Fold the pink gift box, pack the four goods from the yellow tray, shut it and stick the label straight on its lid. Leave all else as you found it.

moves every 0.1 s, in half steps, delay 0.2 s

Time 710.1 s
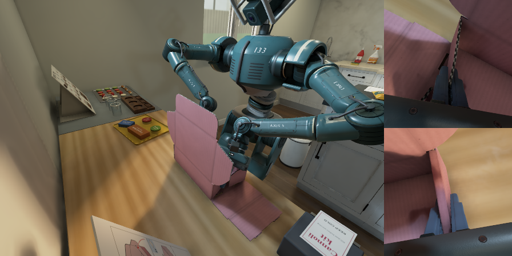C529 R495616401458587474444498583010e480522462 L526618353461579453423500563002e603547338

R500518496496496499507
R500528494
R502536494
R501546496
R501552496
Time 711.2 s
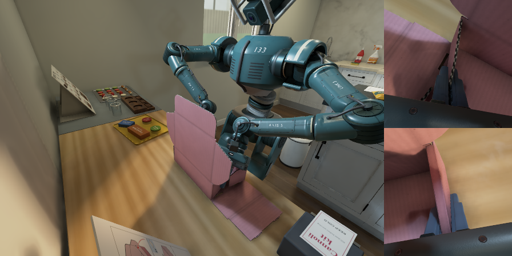C529 R495619401458587474445499583010e480526461 L526618353462579452422501563002e603548338

hold
hold
hold
hold
hold
hold
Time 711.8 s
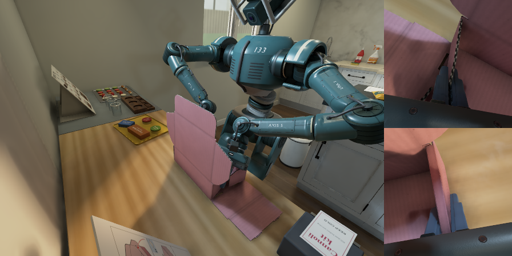C529 R495619401458587473445499583009e479526462 L526618353462579452422501563004e603548338

L503522499
R500526496497498501500 L503498497
R501510496e503500497 L504454495e515472493
R501502498497502501500 L500414487502500507503
L500404483507506505500
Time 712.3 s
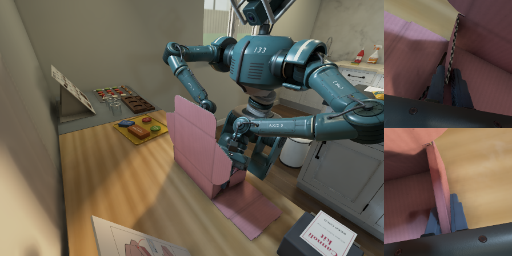C529 R495619401459587473444499583009e479526462 L526618354462580454424502565012e603547338

R501502503 L502432477516512504500
L501468468526516505496
L503494463532518506494
L503500458534520506500
L504502461535522509500
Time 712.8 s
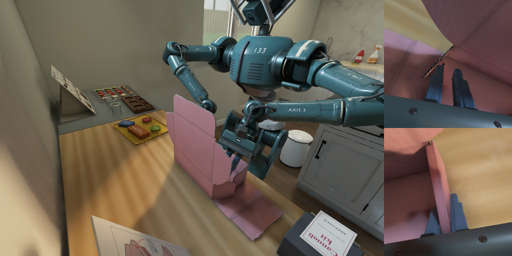C529 R496619401458587473444499583009e480525461 L527601349456583465428491569015e616537337

L502500460535522509500
L504504461534520506491
L504512461532520506500
L508534473525516507500
L511562493513508505500
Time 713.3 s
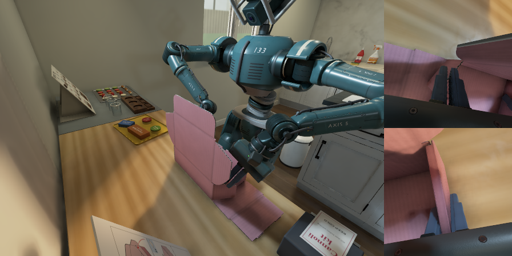C529 R496619401458587473445499583009e480525461 L528601338448585500443465574000e628534339

L512566526
L507538560e500502500
L491510580e493494497
L470500580
L447502566
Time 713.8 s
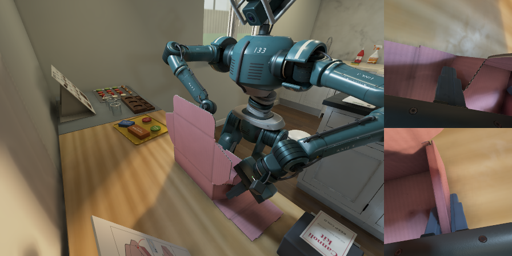C529 R496619401459587473444499583009e480525461 L530612340446583514449455574000e628537339

L428502543
R498502499 L430500523
L448496506500502500500
L489474496
L530440494
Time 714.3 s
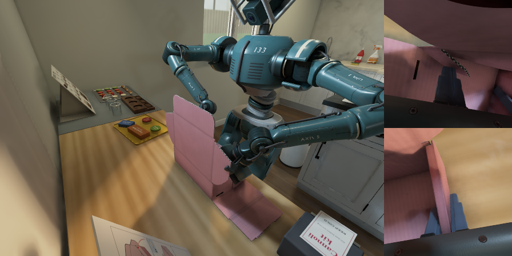C529 R496619401459587473445499583009e480525461 L516612354446583514449455574000e615539337

L559428492508504496500
L571442488518510487500
R489502511496500499500 L570466484526516482500
R475502531494500498500 L565484482529518481500
R465500549493498497500 L563500475530518483500
